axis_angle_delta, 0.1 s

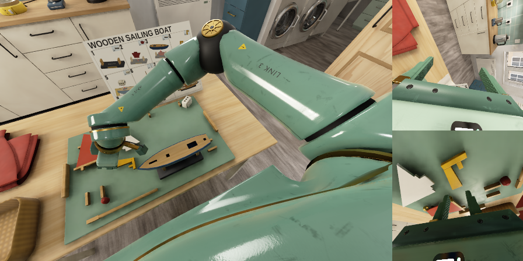R 435 165 52, 14 44 -89, -96 28 -1, 38. L 635 397 429, 76 -1 -65, 55 -50 66, 110. Base. Camera 167 -30 488, 48 -24 -84, -44 -90 0

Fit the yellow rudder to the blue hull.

right position: -0.1 0.0 -0.2; rotation: 0.90 -0.43 0.02 0.2
left position: 0.0 0.0 0.0
